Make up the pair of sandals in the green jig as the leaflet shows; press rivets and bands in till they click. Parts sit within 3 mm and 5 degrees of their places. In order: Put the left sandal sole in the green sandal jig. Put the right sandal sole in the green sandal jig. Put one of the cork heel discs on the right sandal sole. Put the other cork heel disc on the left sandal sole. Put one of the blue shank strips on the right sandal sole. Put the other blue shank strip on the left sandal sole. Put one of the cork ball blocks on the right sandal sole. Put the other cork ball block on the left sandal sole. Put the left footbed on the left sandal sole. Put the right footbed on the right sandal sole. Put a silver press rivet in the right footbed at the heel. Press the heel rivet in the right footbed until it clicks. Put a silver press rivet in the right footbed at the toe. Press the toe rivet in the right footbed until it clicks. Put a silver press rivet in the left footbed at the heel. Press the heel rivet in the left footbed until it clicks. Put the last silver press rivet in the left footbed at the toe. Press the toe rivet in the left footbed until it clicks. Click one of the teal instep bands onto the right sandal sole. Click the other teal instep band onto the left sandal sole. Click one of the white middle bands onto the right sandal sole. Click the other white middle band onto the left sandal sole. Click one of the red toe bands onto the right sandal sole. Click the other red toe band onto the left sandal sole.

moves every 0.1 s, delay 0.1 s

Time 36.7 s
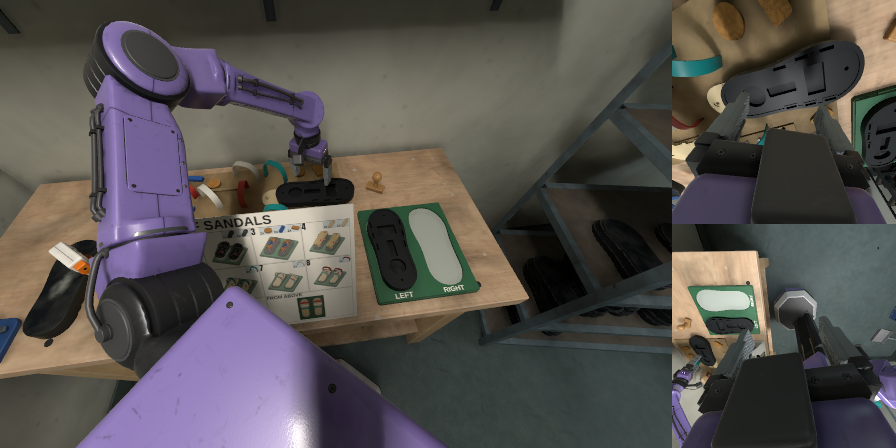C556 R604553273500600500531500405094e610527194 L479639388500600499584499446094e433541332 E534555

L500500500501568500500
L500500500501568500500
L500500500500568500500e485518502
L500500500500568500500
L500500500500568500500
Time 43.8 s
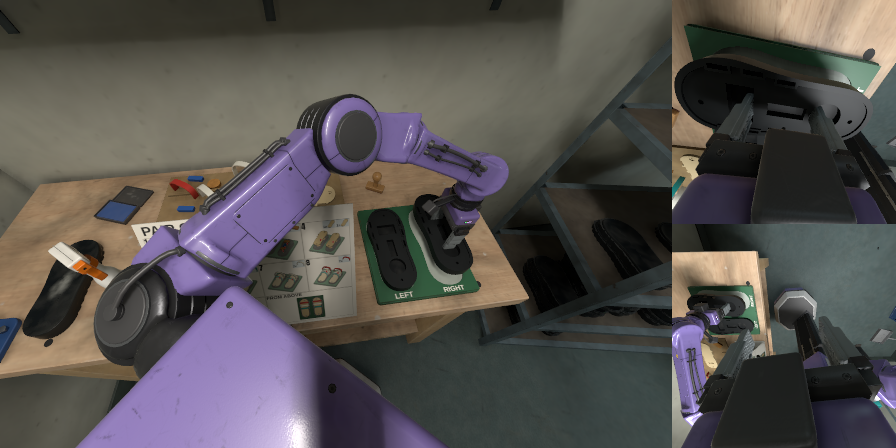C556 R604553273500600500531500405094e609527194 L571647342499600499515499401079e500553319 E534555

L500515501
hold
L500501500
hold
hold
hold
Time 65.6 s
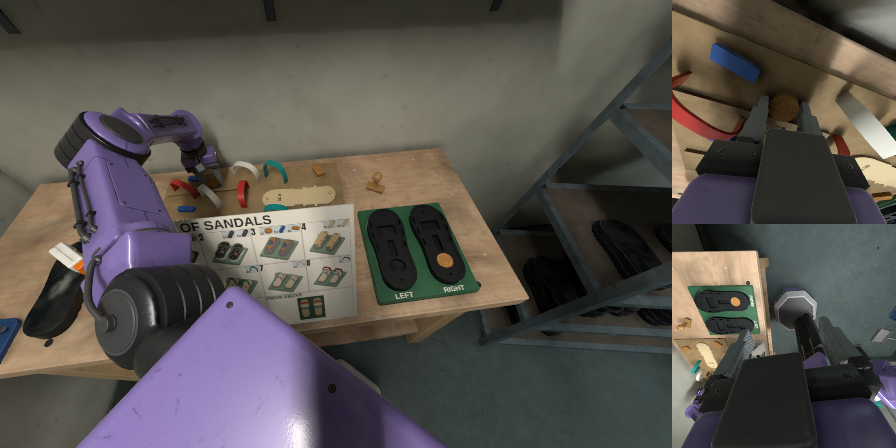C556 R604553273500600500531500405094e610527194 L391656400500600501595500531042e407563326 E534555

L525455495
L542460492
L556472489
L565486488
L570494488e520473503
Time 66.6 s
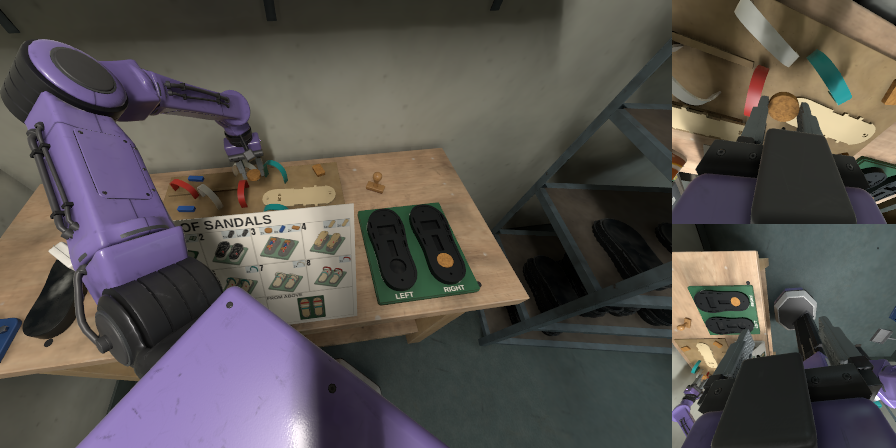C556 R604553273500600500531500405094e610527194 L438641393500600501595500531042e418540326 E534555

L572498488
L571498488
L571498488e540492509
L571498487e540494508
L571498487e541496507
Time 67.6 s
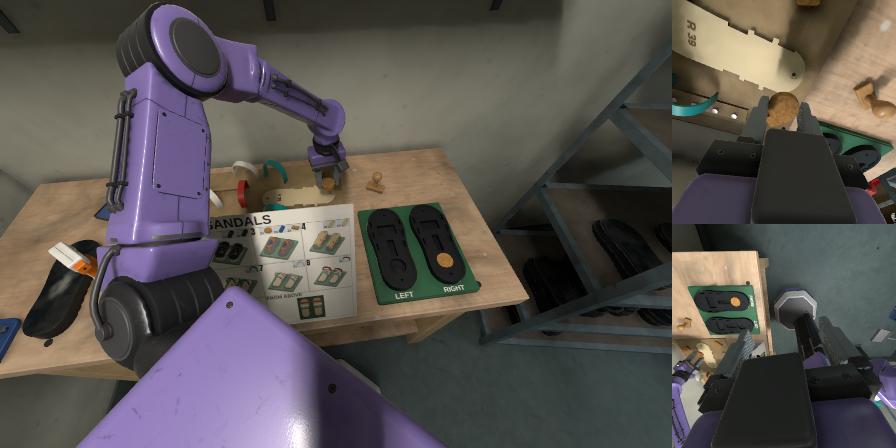C556 R604553273500600500531500405094e610527194 L496640381500600500595500531042e453534330 E534555

L560498462e538493490
L555498455
L550498450
L544498444
L538498440
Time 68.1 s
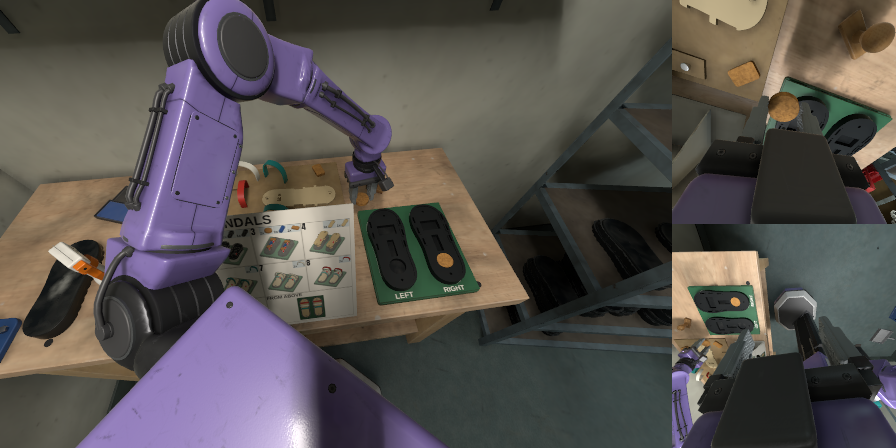C556 R604553273500600500531500405094e610527194 L519640363500600501595500531042e469530325 E534555

L534498437e525484476
L530498435e523485474
L528498435e523487473
L527499436e524488471
L524504442
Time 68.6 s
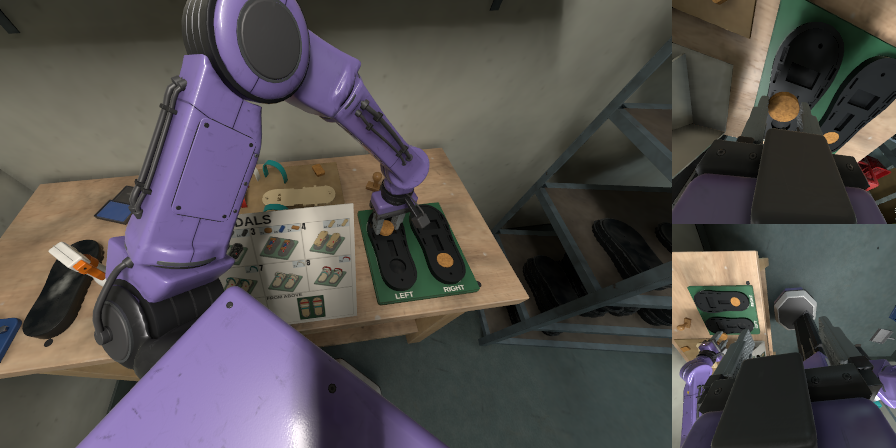C556 R604553273500600500531500405094e610527194 L533639337500600501595500531042e480523313 E534555

L521510451
L514519465
L509525477
L504526489
L502523495
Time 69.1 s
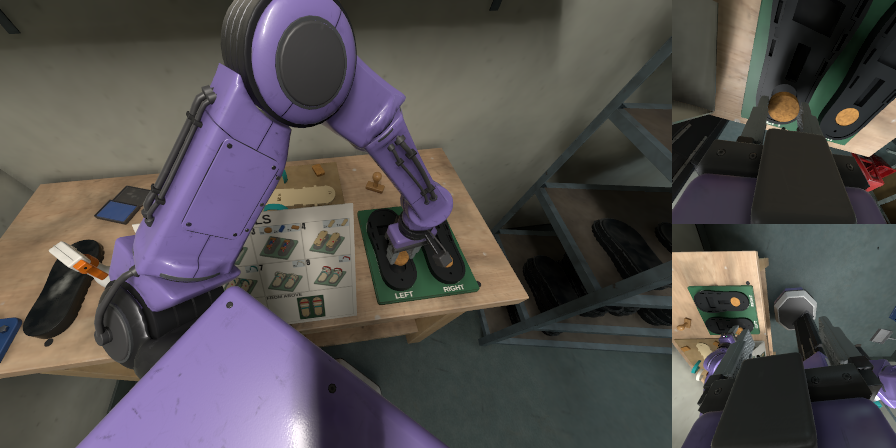C556 R604553273500600500531500405094e609527194 L539646322500600501595500531042e490525307 E534555

L501515499
L500507500
hold
hold
hold
hold
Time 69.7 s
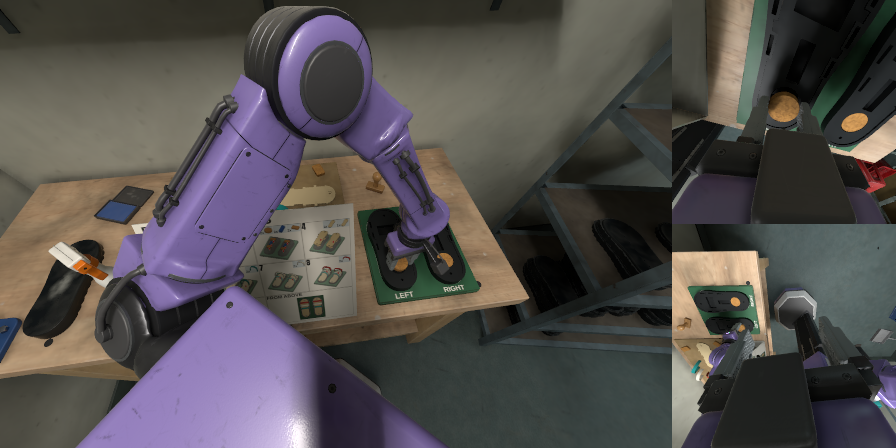C556 R604553273500600500531500405094e610527194 L540650322500600500595500531042e492527308 E534555

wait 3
L500504500500499500500
L501508500499499500500
L501510500
L501509500
L500508500
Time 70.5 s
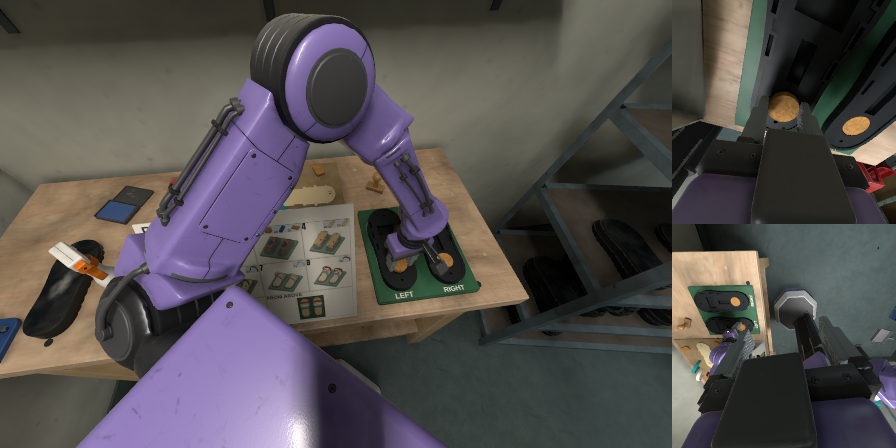C556 R604553273500600500531500405094e610527194 L540652322500600500595500532042e493529309 E534555

L500507499
hold
L500502500
hold
hold
L500500500500499500510
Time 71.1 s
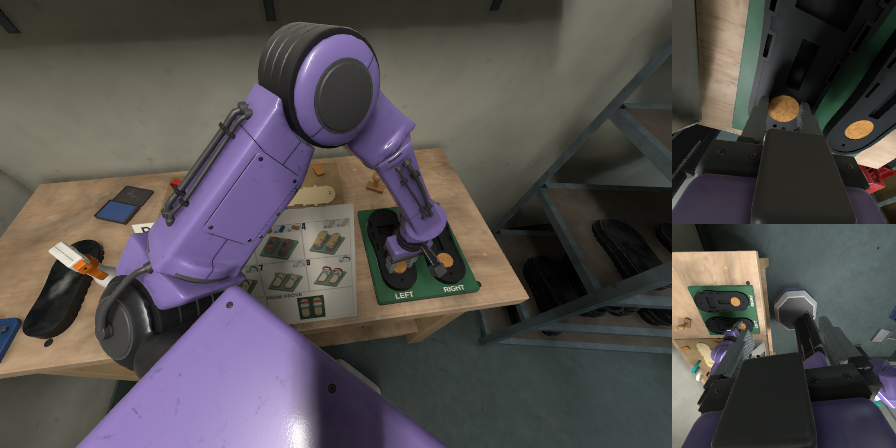C556 R604553273500600500531500405094e610527194 L540654322500600500595500532042e494530309 E534555

hold
hold
hold
L499494500
L499485501
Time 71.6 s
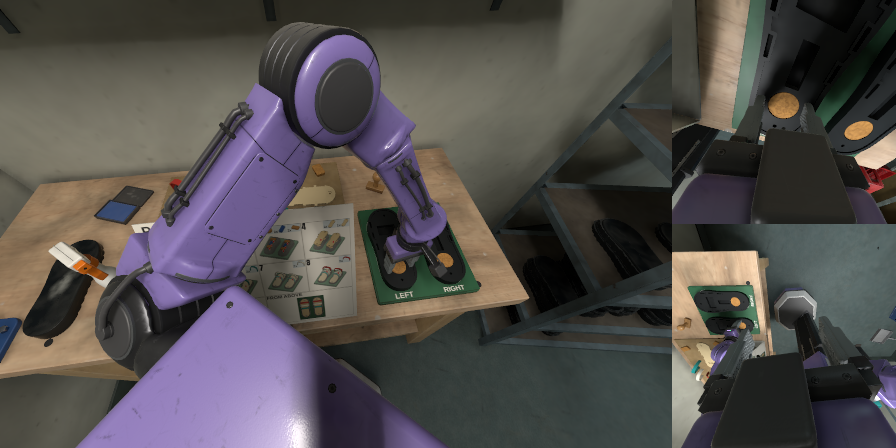C556 R604553273500600500531500405094e610527194 L540654322500600500595500533052e494530309 E534555

L493476510500498500500e482486503
L484473524500496500500e473484509
L473477540500492500494e467487516
L465484551500490500500e466493520
L461491557500489500494e466498523
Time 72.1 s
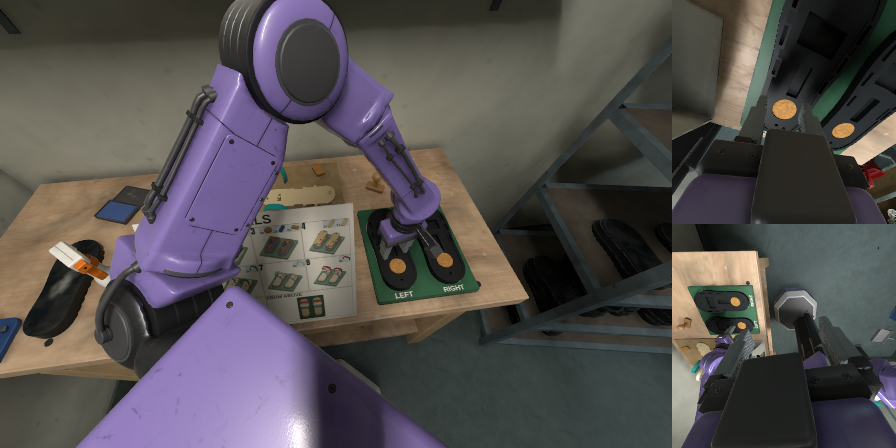C556 R604553273499600500531500405094e610527194 L533645333500600500592500539046e484525313 E534555

L460494559500488500500
L458495558500488501494
L457494556500488501500
L453494553500488501500
L450494550501487500500e465503515
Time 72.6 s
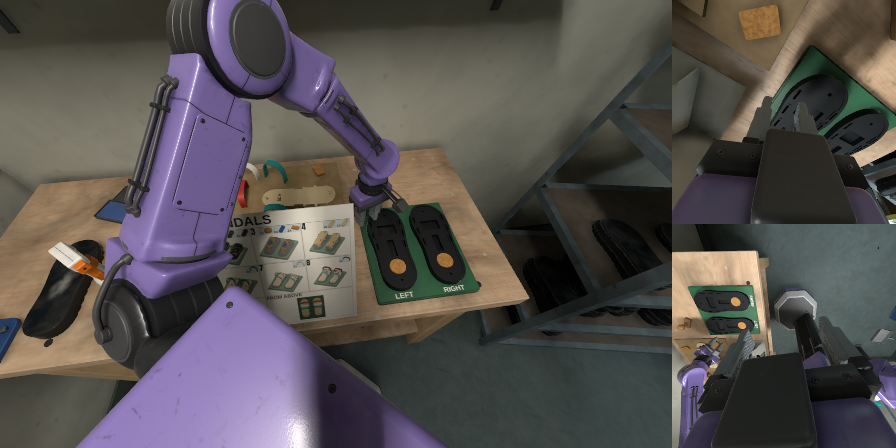C556 R604553273499600500531500405094e610527194 L515642356500600499584500554034e470526321 E534555

L445494544501486500500
L441493539501485500500
L437493532500485500497
L434493525500485500500
L432493517500486501500e460494497
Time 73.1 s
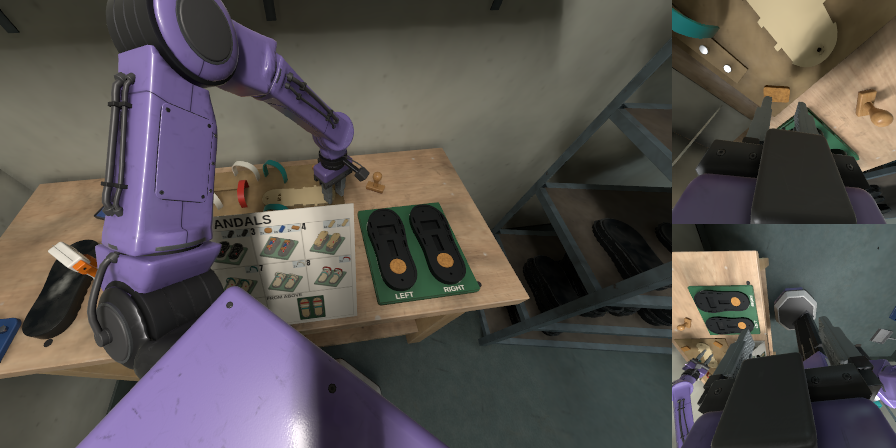C556 R604553273499600500531500405094e610527194 L490639372501600500571500571031e455525324 E534555

L431493511500486501500
L430493506500486501500
L429493502500485500500
L429493500500486500500
L429493499500486501500
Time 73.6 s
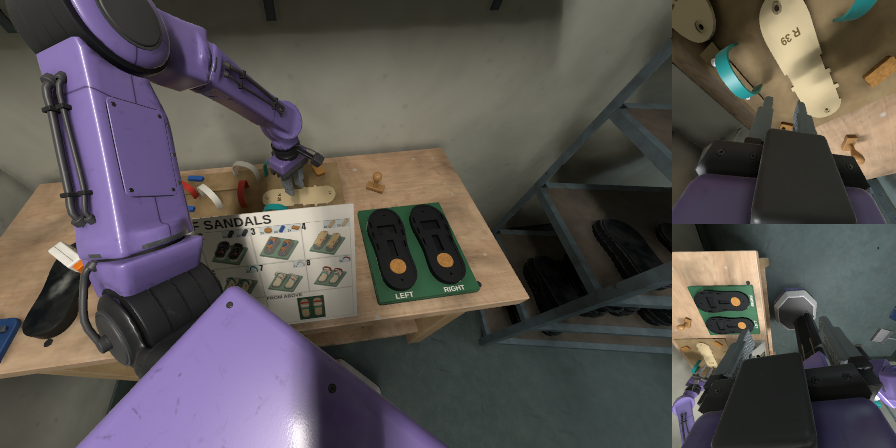C556 R604553273499600500531500405094e610527194 L461637374501600500555500584031e438522320 E534555

L429494499500486501500e465496485
L429494498500486501500e466498485
L429494498500486501500e472498486
L429494498500486501500e486496489
L429493499500485501500e497496494
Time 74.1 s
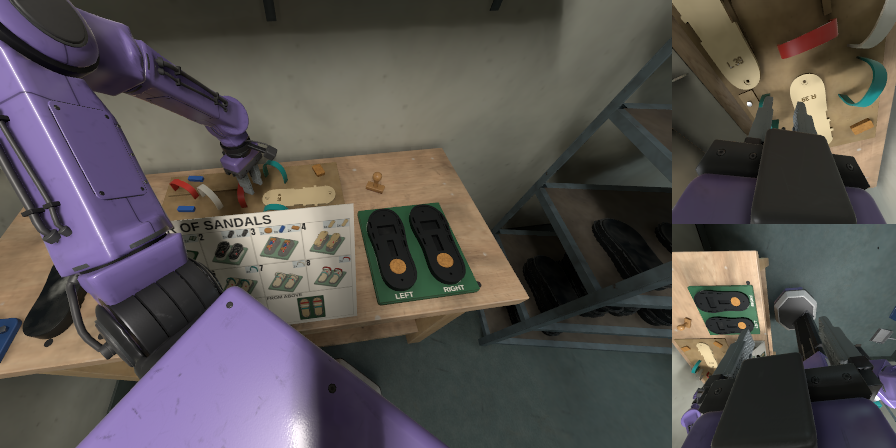C556 R604553273500600500531500405094e610527194 L432634373501600500537500593031e425521313 E534555

L429493500500485501500e503497498
L429493500500486501500e504501502
L428493500500486501500e504504506
L428493499500486500500e502508510
L429493499500486500500e501511513
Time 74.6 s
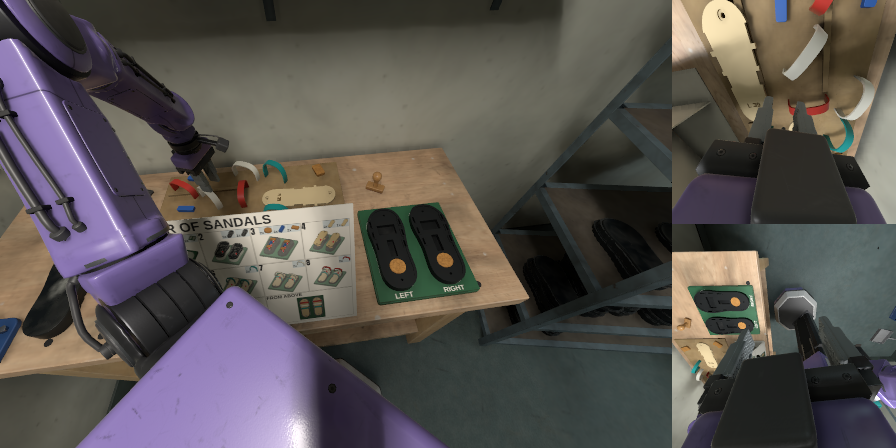C556 R604553273499600500531500405094e610527194 L402631373500600500517500599031e426521314 E534555

L434496499500487500500e496515514
L442501500500489501500
L454510499500491501500
L468520499500494501500
L481525499
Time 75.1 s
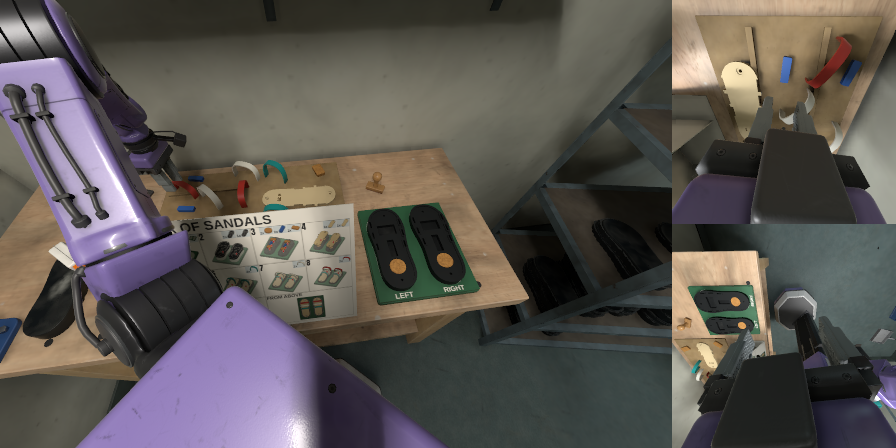C556 R604553273499600500531500405094e610527194 L379633372501600500501500600031e421529319 E534555

L491525500
L497518500
L500510500
L500504500501499500500
hold
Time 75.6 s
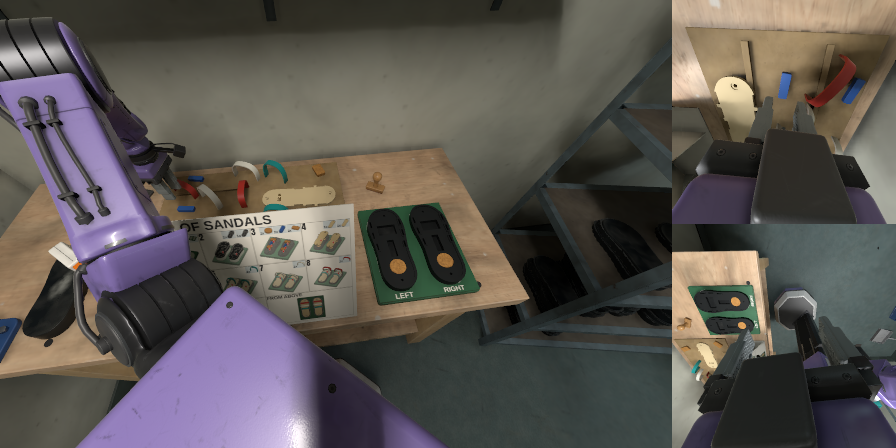C556 R604553273500600500531500405094e610527194 L377640372500600500500500600031e418533321 E534555

L500500500
L500500500500500500500
hold
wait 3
L500508500
L500517500
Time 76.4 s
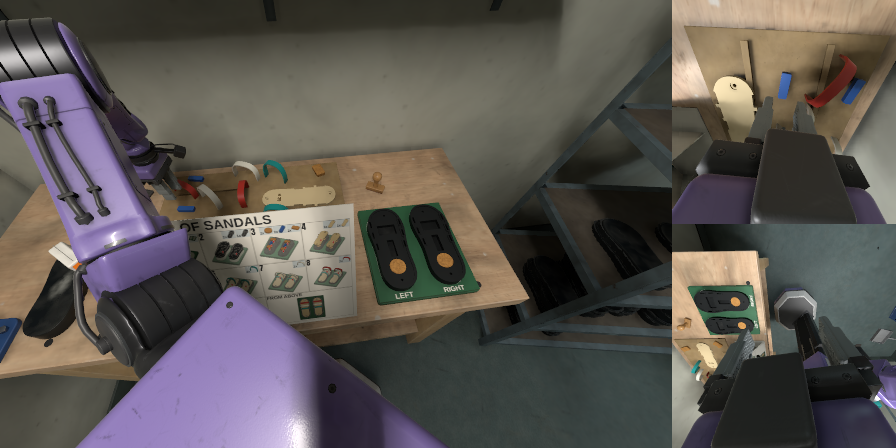C556 R604553273500600500531500405094e610527194 L377640372500600500500500600031e418534321 E534555

L500530500
L500537501500501500500
L499537500
L500532500
L500524500
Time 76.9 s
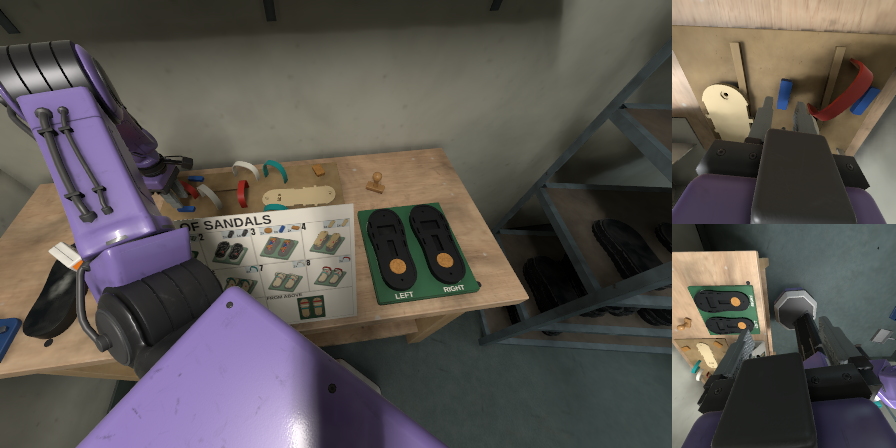C556 R604553273500600500531500405094e610527194 L377653372500600500500500600031e415542325 E534555

L500517500
L500510500
hold
hold
hold
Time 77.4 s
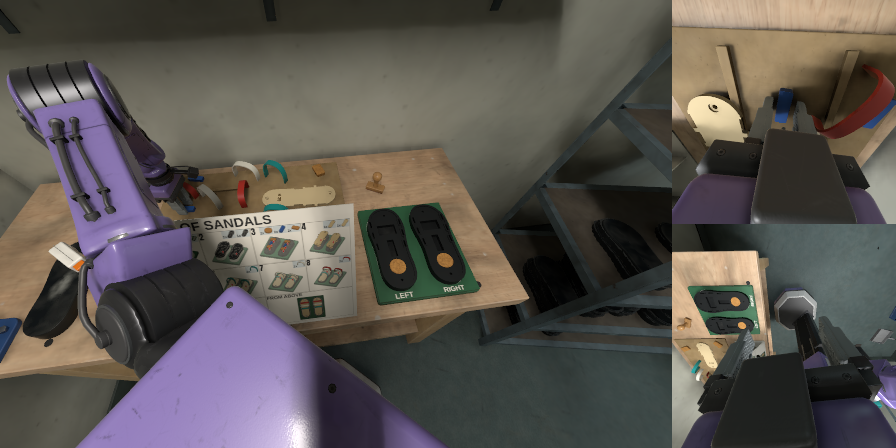C556 R604553273500600500531500405094e610527194 L377659373500600500500500600031e414545326 E534555

L500500499500500500494
hold
L500500500500500500494
hold
L500500500500500500494
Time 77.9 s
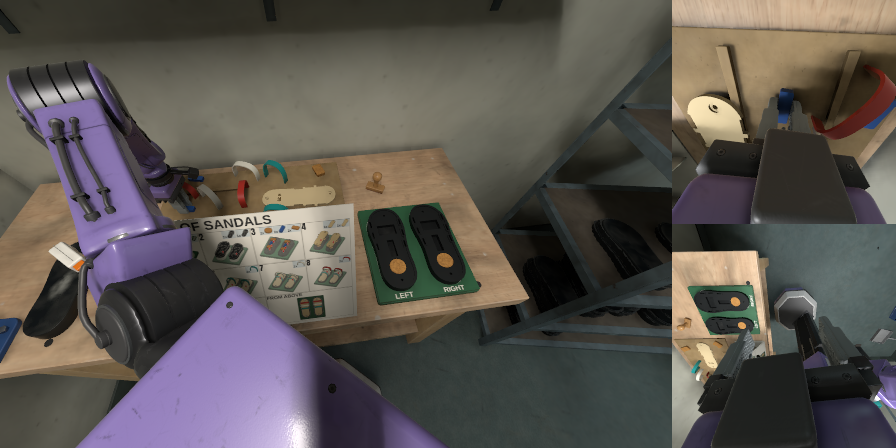C556 R604553273500600500531500405094e610527194 L377659372500600500500500600019e414545326 E534555

hold
L500500500500500500494
hold
L500500500500500500494
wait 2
L500490500
L501478500
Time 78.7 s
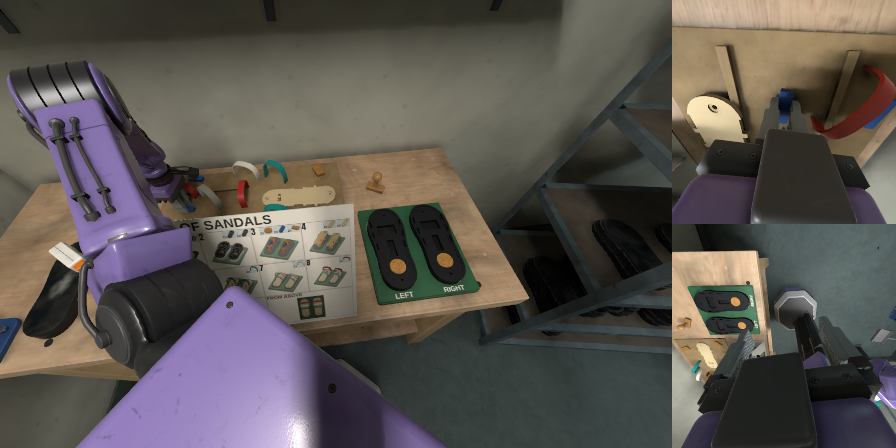C556 R604553273500600500531500405094e610527194 L376659372500600500500500600017e414545326 E534555

L505461500
L512450501500502500500
L527449501500505500500
L542456503499509500500
L556472504499511500500
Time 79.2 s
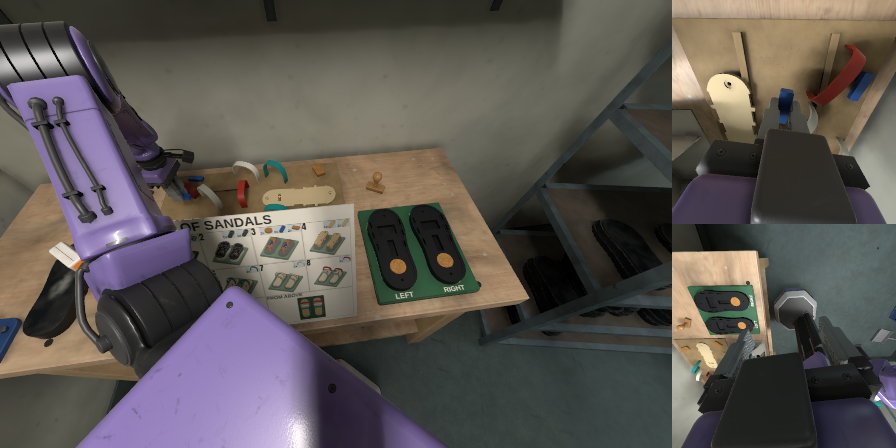C556 R604553273500600500531500405094e610527194 L384641373500600501505499600017e422531322 E534555

L564486505499513500500
L568497505499513500500
L568501505500514500500e529488499
L569503505500514500500
L569503505500514499500
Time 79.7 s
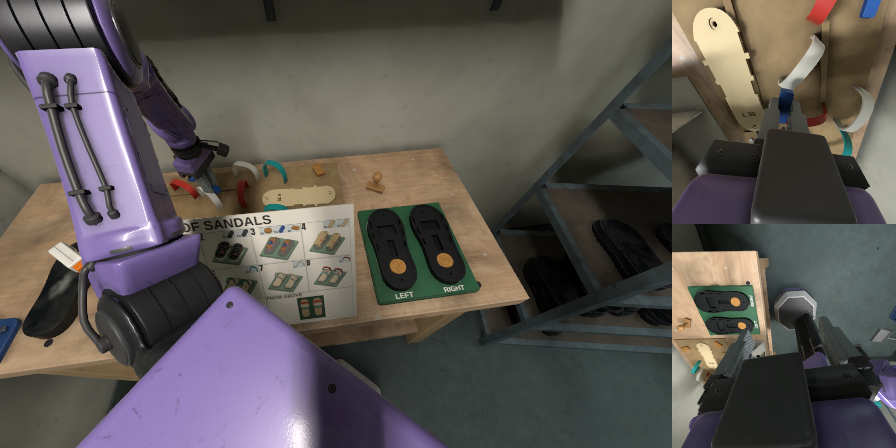C556 R604553273500600500531500405094e610527194 L411638376499600500524500597017e436524321 E534555

L569503505500514499500
L569502505500514499500
L569503505500514499500
L569502504500514500500
L569503502500514500500
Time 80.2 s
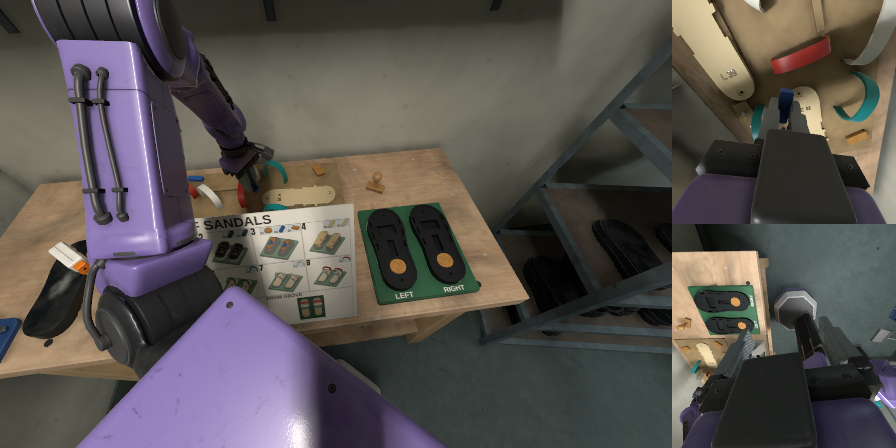C556 R604553273500600500531500405094e610527194 L439639378500600500543500590017e449522322 E534555

L569502500500514500500
L569503498500514499500
L569503496500514499500
L569503493500514499500
L568503491500514499500
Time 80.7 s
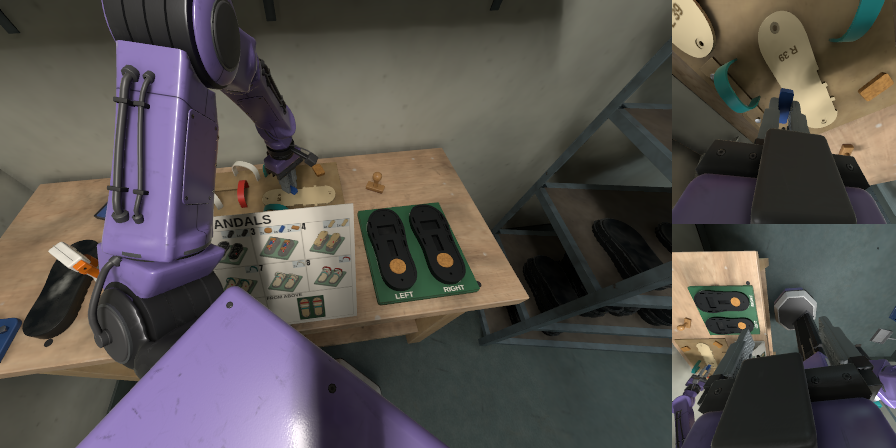C556 R604553273500600500531500405094e610527194 L468640378499600500560500580017e464523321 E534555

L568503488500514499500
L567502485500514500500
L567502482500514500500
L566502480500514500500
L565503478500515499500
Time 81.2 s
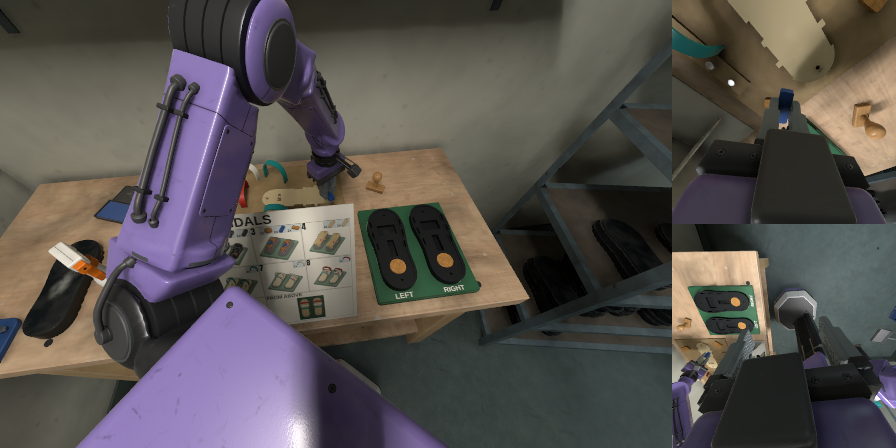C556 R604553273500600500531500405094e610527194 L496641372499600500575501566017e478525317 E534555

L565503477500514499500
L564503474500514499500
L563503473500514500500
L563503471500514500500
L563502472500514500500
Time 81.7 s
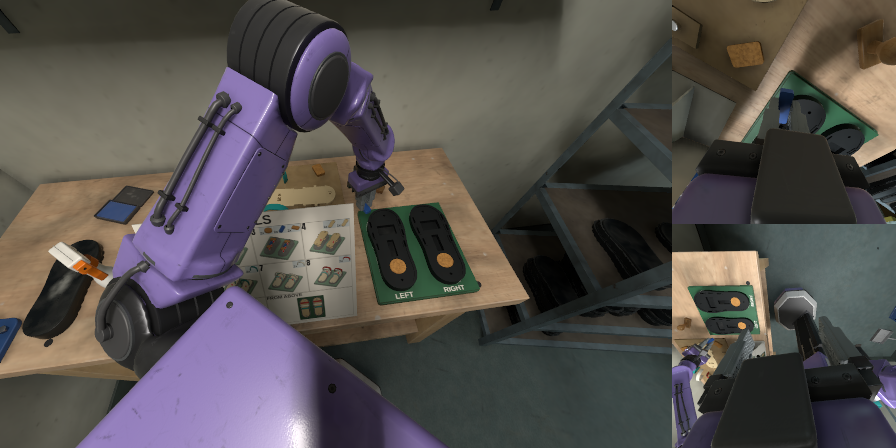C556 R604553273500600500531500405094e610527194 L521642363499600500586500551017e488528313 E534555

L563503471499514499500e523514490
L563503471499514499500e518516497
L562503471499514499500e513519503
L562503472500514499500e512522506
L562502473500513499500e513526506
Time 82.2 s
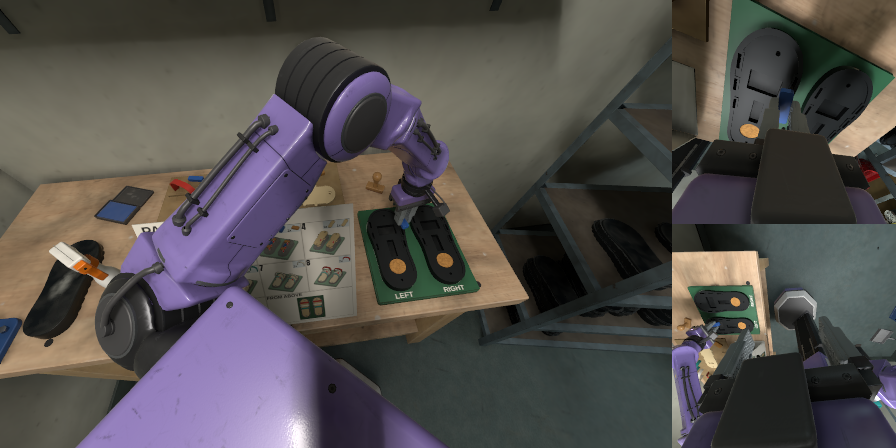C556 R604553273500600500531500405094e610527194 L547644351499600499595501532017e497534309 E534555

L560503474500513500500e514531507
L552506477500511500500e513532506
L541510482501509500500e511532507
L525514489501505499500e508525506
L512515495
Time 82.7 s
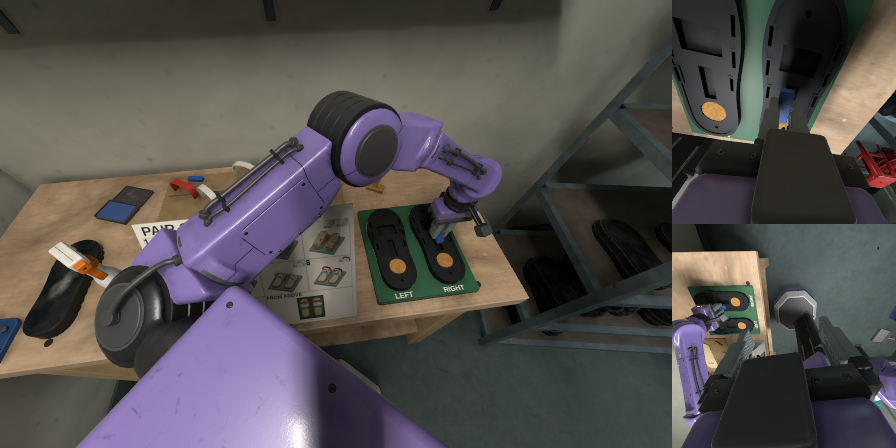C556 R604553273500600500531500405094e609527194 L570647341499600500599501516017e504549312 E534555

L503511498500501499500
hold
hold
hold
L500500500
hold
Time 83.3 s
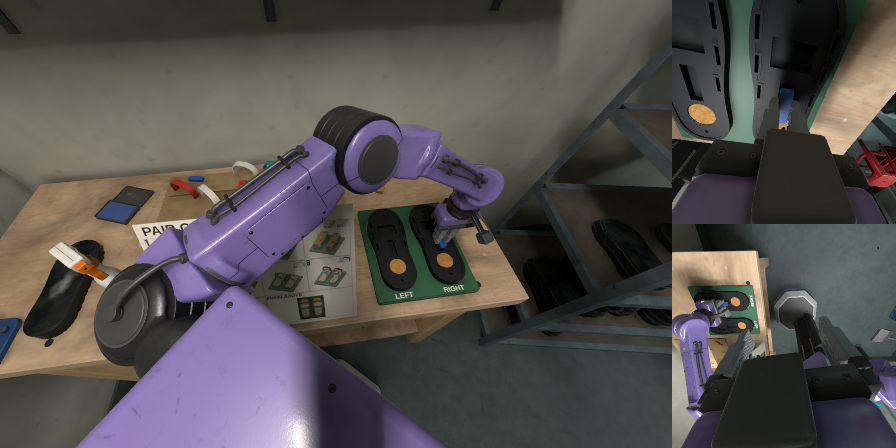C556 R604554273499600500531500405094e610527194 L571650341500600500599500515017e504551313 E534555

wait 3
L500504500
L500508500
L499511500
L500510500
L500508500
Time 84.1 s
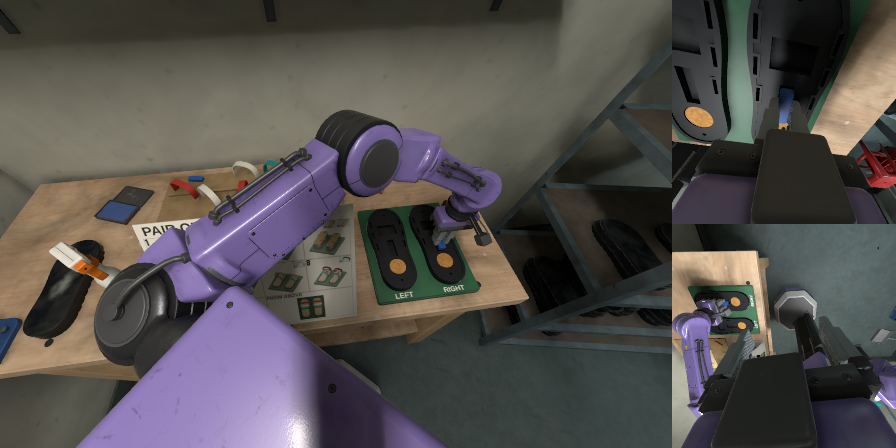C556 R604554273500600500531500405094e610527194 L571653341500600500599500515017e505553313 E534555

L500507500
hold
hold
hold
hold
L500500500500500500510
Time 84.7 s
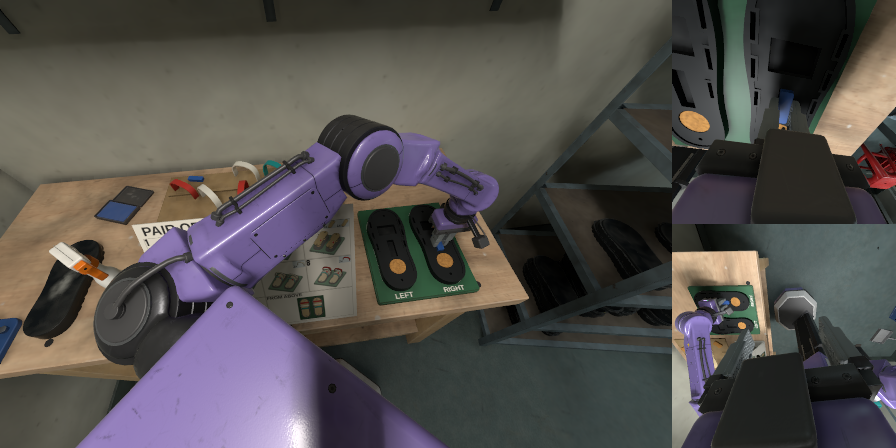C556 R604554273500600500531500405094e610527194 L571655341500600500599500515017e505555313 E534555

L500500500500500500509
hold
hold
L499494500
L498484500
L489476505500502500500
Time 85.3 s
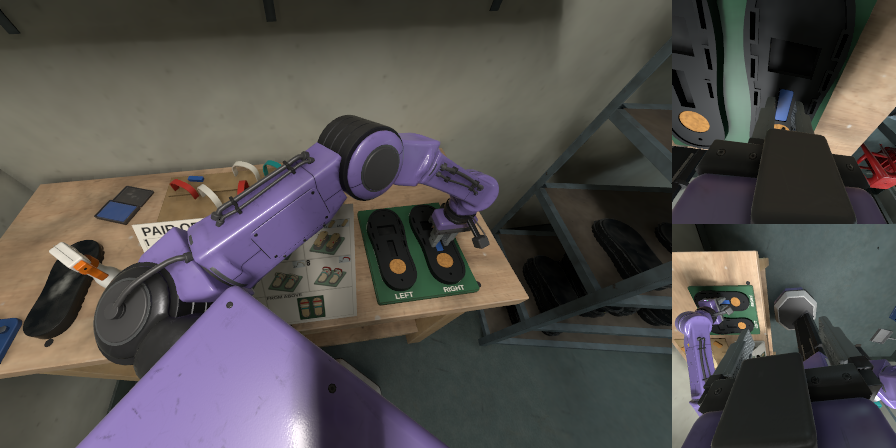C556 R604554273500600500531500405094e610527194 L571654341500600500599500515026e505553313 E534555

L473473513500507501500
L456478521500512503506
L443485528499515504500
L437492531499517504500e461477522
L434496532499517504500e458482524
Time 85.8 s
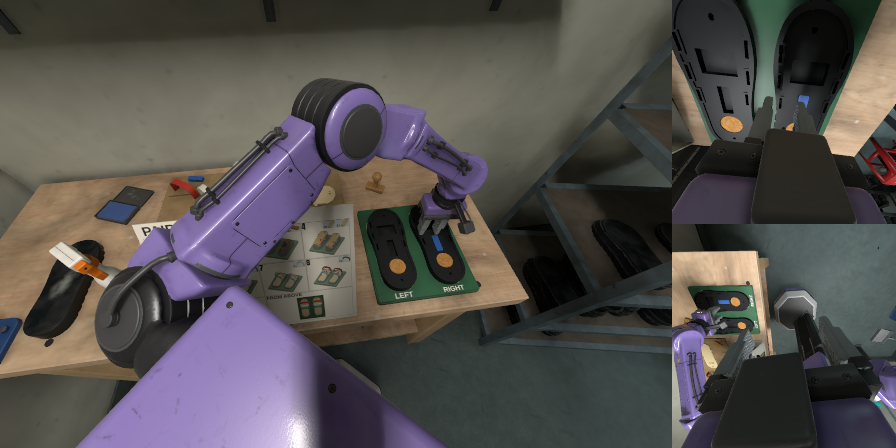C556 R604554273499600500531500405094e610528194 L556645348497600500600503502032e494541318 E534555

L434497531499518504500
L434496531499517505500
L434496531499517505500
L434496532499517505500
L434496532498518505500e456494515
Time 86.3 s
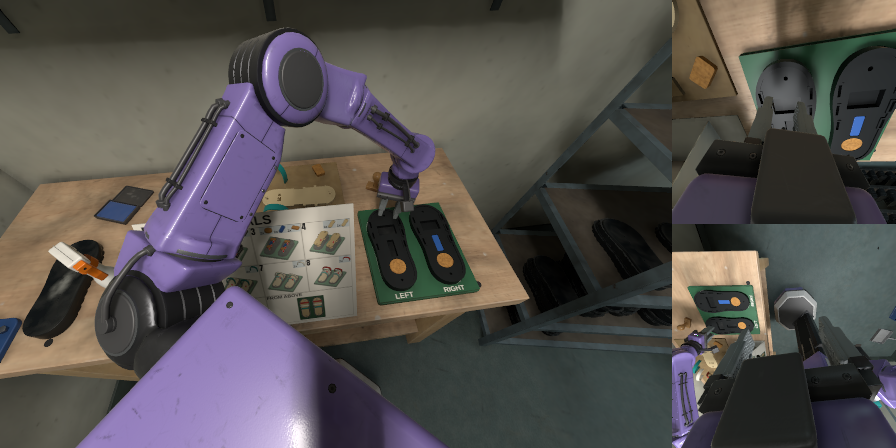C556 R604553273499600500531500405094e610527194 L532643359492600500598507479032e480536325 E534555

L434497531498518505500e455497514
L434496531498517505500e455499513
L433497530498517505500
L433496529498517504500
L433496528497517504500
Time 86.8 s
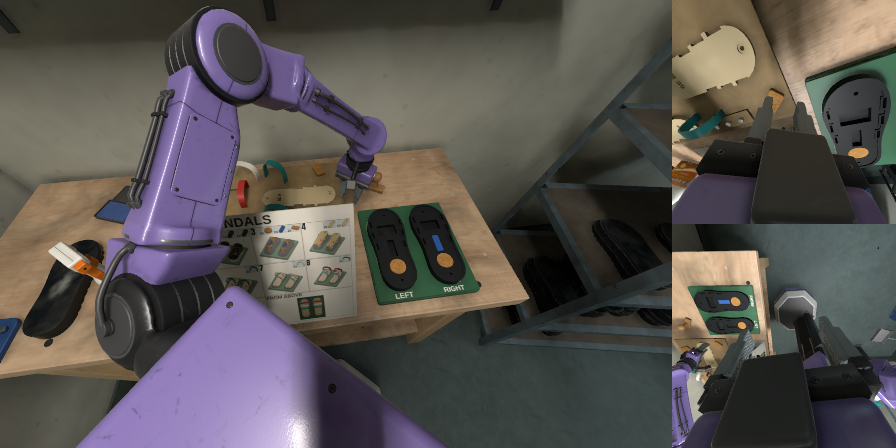C556 R604553273499600500531500405094e610527194 L502642373486599500587513453032e458535331 E534555

L433496526497517504500e456504504
L432496525497517505500e457505502
L432496524497517505500e457506500
L431496523497517505500e459507498
L431496522497517505500e459508497
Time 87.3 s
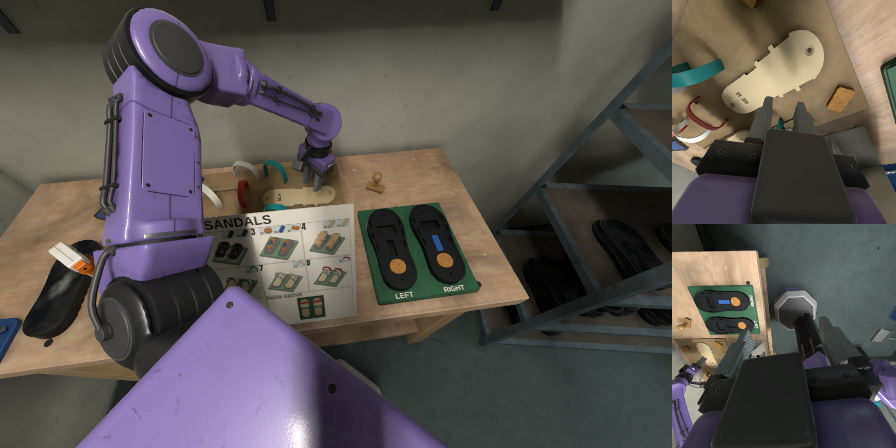C556 R604553273499600500531500405094e610527194 L473640383480598500572514432032e439537331 E534555

L430496521497517505500e460509495
L431496520497517505500e461510494
L430496518496517505500
L430496517496517505500
L429496516496517505500
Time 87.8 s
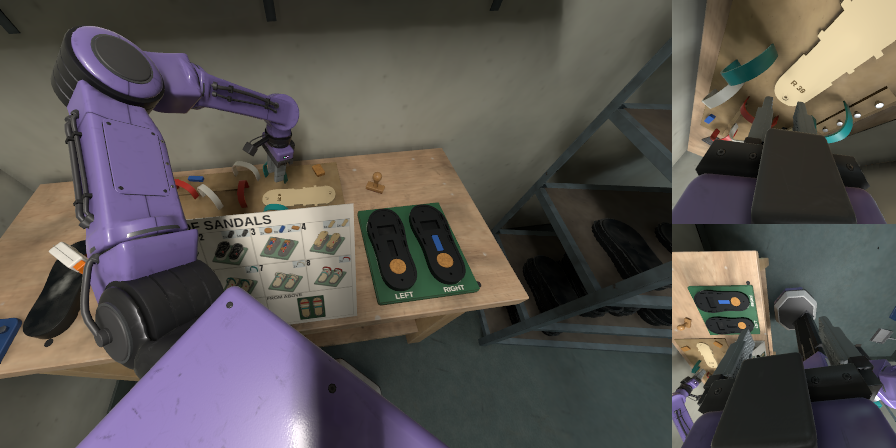C556 R604553273499600500531500405094e610527194 L444639392475597501552514416032e423541328 E534555

L429496516496517505500e468516491
L429496515495517505500e469519491
L429496515495516505500
L429496515495516505500
L429495516495516505500
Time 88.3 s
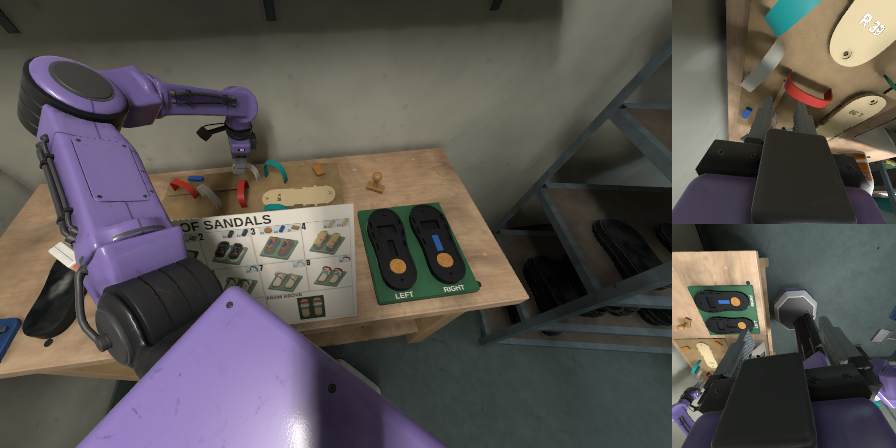C556 R604553273500600500531500405094e610527194 L415637398469595501530510405032e410548325 E534555

L429495515495517505500e484519496
L430495515495516505500e487521498
L431496515495516505500e491523501
L436498514495515504500
L445502513495513504500
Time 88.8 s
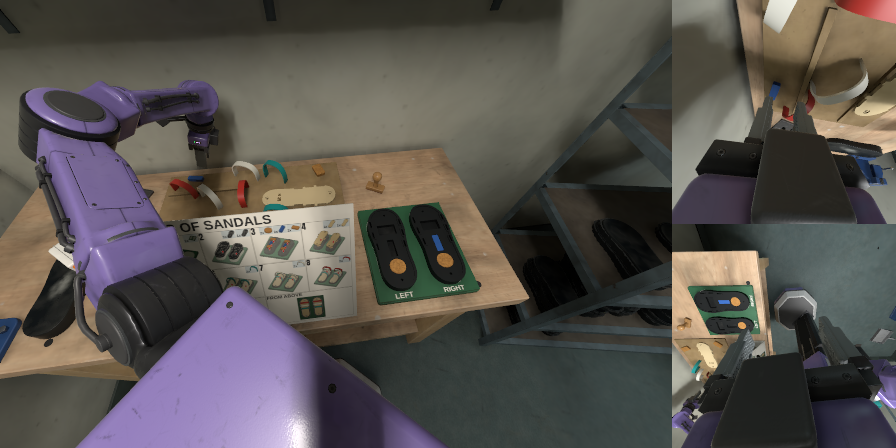C556 R604553273499600500531500405094e610527194 L385635404464593501506504400032e406557324 E534555

L460507510497509503500
L478512506
L491512504500502501500
hold
L500503501
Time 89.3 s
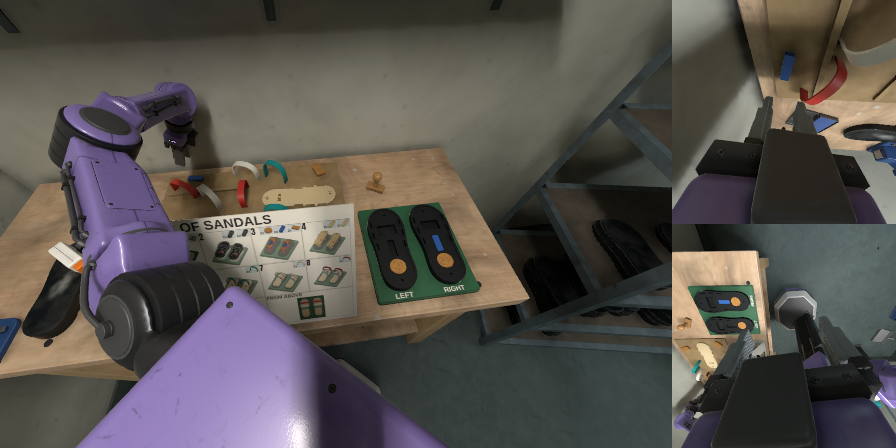C556 R604553273500600500531500405094e610527194 L372639406461592501496499400032e408562327 E534555

hold
hold
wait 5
L500508500500501500500
L499518500
L499531500
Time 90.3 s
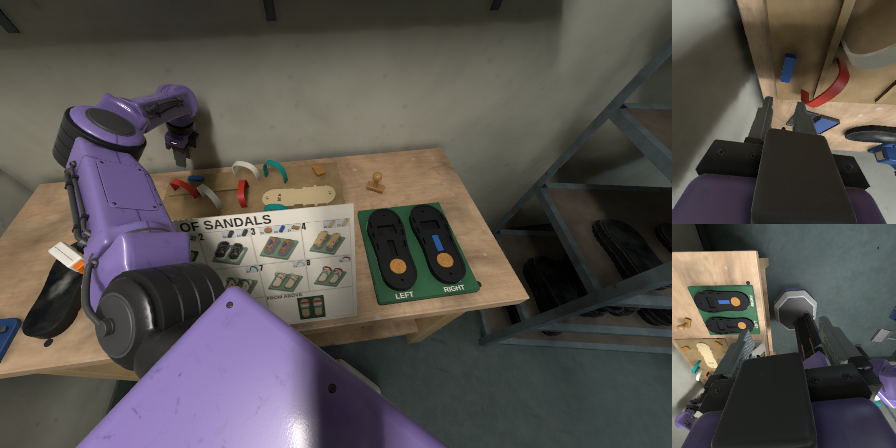C556 R604553273500600500531500405094e610527194 L372640407461592502496500400032e409563328 E534555

L500538500501501500500
L500537500
L501532500
L500524500
L500518500
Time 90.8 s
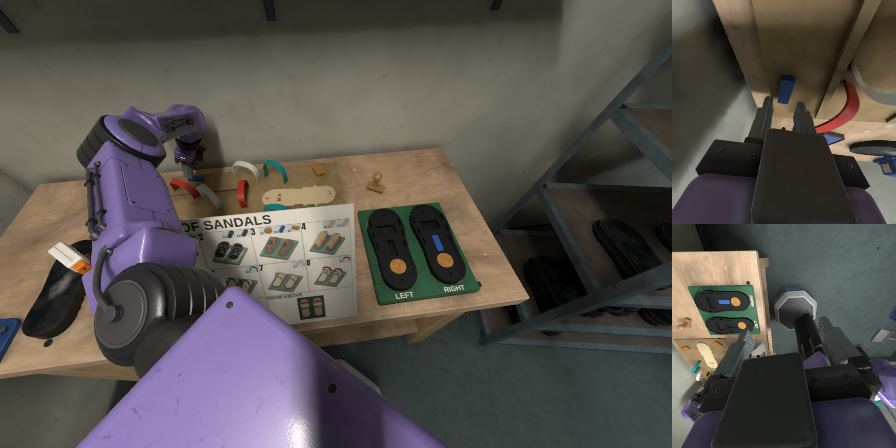C556 R604553273500600500531500405094e610527194 L372654406461592502495500400032e412570331 E534555

L500511500
L500505500
hold
hold
L500499500500500500494
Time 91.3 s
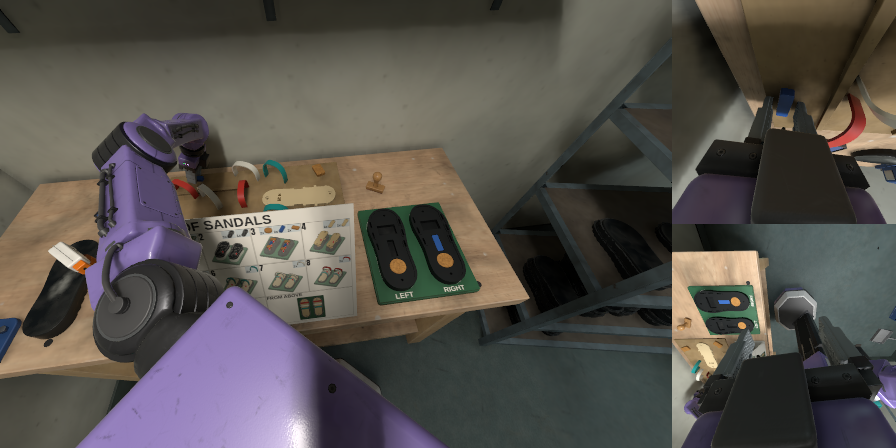C556 R604553273500600500531500405094e610527194 L372658406461592503494500400032e413571332 E534555

hold
L500500500500500500494
hold
L500500500500500500494
hold
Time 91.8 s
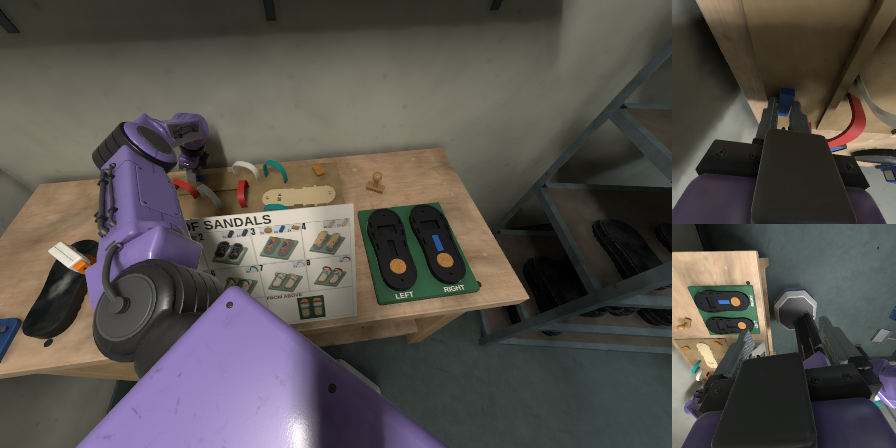C556 R604553273500600500531500405094e610527194 L372658406461592503494500400017e413572332 E534555

L500500499500500500494
hold
L500500499500500500494
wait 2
L500490500
L501478500
